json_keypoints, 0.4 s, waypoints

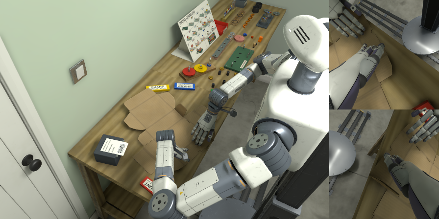R 322 -170 32, -6 -34 -94, 23 91 -34, 26, tips 55 104 74, 27 144 97, 7 146 109, -18 145 98, -40 123 85. L 398 126 50, 10 35 -93, 28 89 36, 36, tips 56 -104 74, 27 -144 96, 2 -166 81, -18 -145 98, -40 -120 89. Base. Camera 129 731 1136, 31 -61 -73, -88 -48 2
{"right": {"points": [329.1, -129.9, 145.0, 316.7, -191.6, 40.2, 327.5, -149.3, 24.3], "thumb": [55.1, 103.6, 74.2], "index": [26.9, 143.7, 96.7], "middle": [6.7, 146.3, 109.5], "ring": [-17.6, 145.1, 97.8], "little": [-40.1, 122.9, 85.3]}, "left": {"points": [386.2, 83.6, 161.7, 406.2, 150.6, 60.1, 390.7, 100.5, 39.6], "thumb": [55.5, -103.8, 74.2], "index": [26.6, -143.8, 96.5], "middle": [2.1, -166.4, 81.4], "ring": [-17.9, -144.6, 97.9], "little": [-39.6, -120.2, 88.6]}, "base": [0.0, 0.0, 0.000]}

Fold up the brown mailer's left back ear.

{"right": {"points": [334.1, -118.9, 119.0, 316.4, -189.3, 21.9, 323.5, -160.1, 5.5], "thumb": [54.7, 103.8, 74.3], "index": [26.7, 143.2, 97.4], "middle": [2.4, 143.0, 112.6], "ring": [-17.5, 145.2, 97.9], "little": [-40.0, 122.3, 85.1]}, "left": {"points": [390.5, 92.9, 171.2, 410.7, 160.0, 70.6, 396.8, 115.0, 50.7], "thumb": [55.4, -103.9, 74.2], "middle": [4.6, -155.2, 99.7], "ring": [-18.4, -144.1, 97.1], "little": [-40.3, -122.8, 85.1]}, "base": [0.0, 0.7, 0.002]}
